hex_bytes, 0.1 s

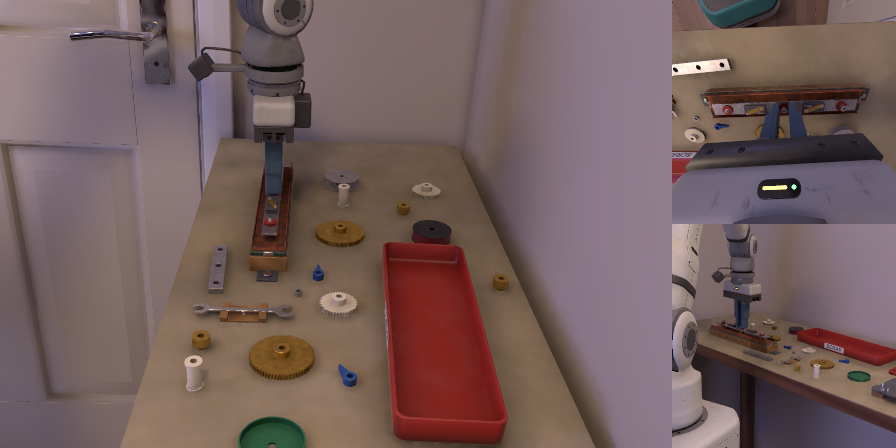R -62 385 845, 0 100 0, -8 0 100, 13. Base. Camera 444, 2 47 89, 100 -5 0

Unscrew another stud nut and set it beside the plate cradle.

8068038007F57F3ACFE1B800800800
